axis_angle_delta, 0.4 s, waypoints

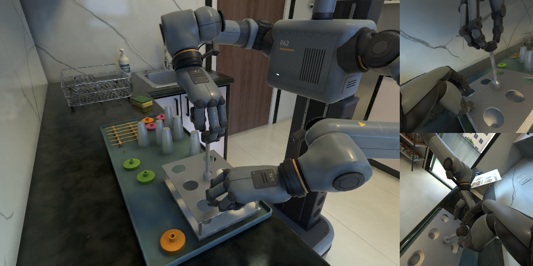R 593 109 194, 1 -1 -100, 14 99 0, 33, tips 17 22 123, 26 72 125, 6 72 124, -13 41 66. L 614 198 81, 12 -49 -86, -87 36 -33, 22, tips 17 -27 123, 25 -66 125, 6 -67 124, -13 -40 67. Base. Camera 852 462 428, -49 -73 -48, -82 57 -2

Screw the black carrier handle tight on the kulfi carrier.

right position: 0.1 0.0 -0.2; rotation: -0.01 0.01 1.00 38.6; thumb: -0.1 0.0 0.0; index: 0.0 -0.1 0.0; middle: 0.0 0.0 0.0; ring: 0.0 0.0 0.0
left position: -0.1 0.1 -0.5; rotation: -0.12 0.97 -0.20 0.2; gripper: 2.8; thumb: -0.2 0.5 0.1; index: 0.0 0.0 0.0; middle: 0.0 0.0 0.0; ring: 0.0 0.0 0.0
base: 0.0 0.0 0.0
